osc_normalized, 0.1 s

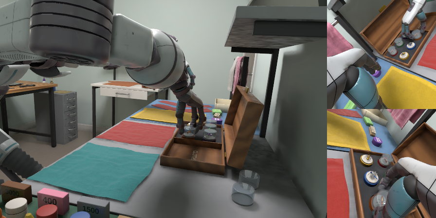R 720 16 834, 0 0 -100, 76 65 0, 41, tips 21 25 153, 30 85 154, 6 88 154. L 678 376 966, 0 0 -100, -77 64 0, 119, tips 22 14 152, 30 -130 154, 6 -130 154. Camera 648 -844 1096, -3 98 -22, 100 5 6

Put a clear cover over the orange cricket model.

[0.000, 0.000, 0.000, 0.000, 0.000, 0.000, 0.28, 0.000, -0.060, 0.007, -0.003, 0.027, 0.003, -0.002, 0.035, 0.008, 0.000, 0.000, 0.000, 0.000, 0.000, 0.000, -1.00, 0.000, 0.000, 0.000, 0.000, 0.000, 0.000, 0.000, 0.000, 0.000]
